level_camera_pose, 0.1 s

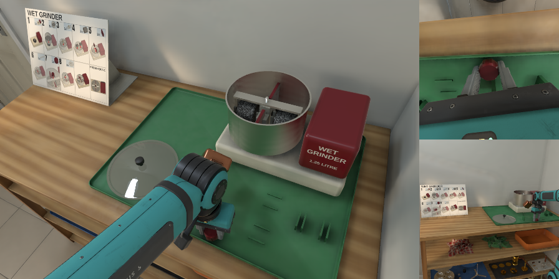R -62 647 274, 0 100 0, -96 0 29, 35. Base. Camera 667, -8 75 66, 99 10 0
R485662319500600500404500529035 B500500500

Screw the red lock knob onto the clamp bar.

R485654319500600500404500528000
